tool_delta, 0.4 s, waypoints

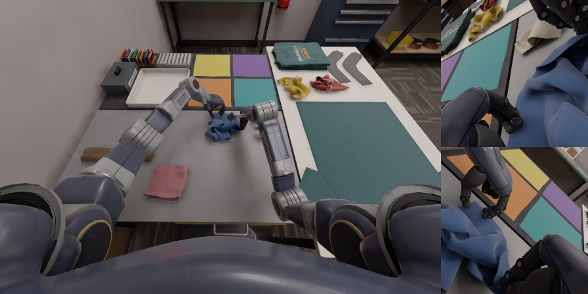R 111 575 451, 0 100 0, -13 0 99, 0, tips 15 42 126, 26 47 125, 6 52 127, -10 43 56, -22 42 51. L -20 623 560, -1 100 0, -88 -1 -47, 28, tips 15 -25 124, 24 -69 125, 6 -68 125, -10 -40 66, -22 -40 59. Base. Head 0 60. Camera 1400, 0 87 50, 100 0 0

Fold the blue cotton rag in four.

Rt503529488i494490495m499485492r500500500l501499500 L500500505500500500501t500500500i499500501m500500500r500500500l501500499 B500500500 E501500
